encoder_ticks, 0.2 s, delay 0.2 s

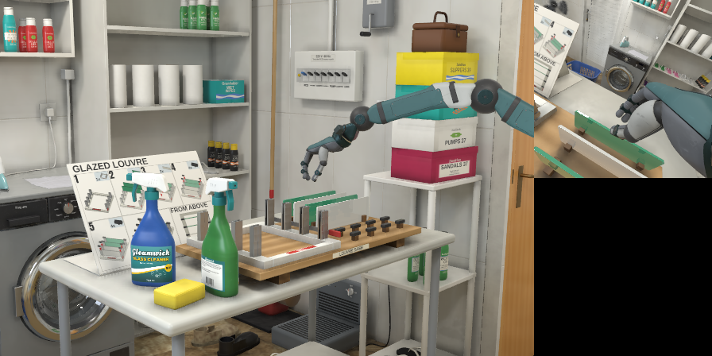R joints 65 52 56 27 31, 420 -704 183, 37 -5 -93, 1 -100 6, 17, tips 15 31 125, 21 63 125, 4 63 125. Torso joints 606. Base. Camera 1953 626 520, -70 -69 -17, -70 71 1
2789,2641,2684,2353,2402,17,15,31,125,21,63,125,4,63,125,606,0,0,2048

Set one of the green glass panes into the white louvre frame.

2802,2653,2687,2332,2411,17,15,31,124,21,63,125,4,63,125,606,0,0,2048
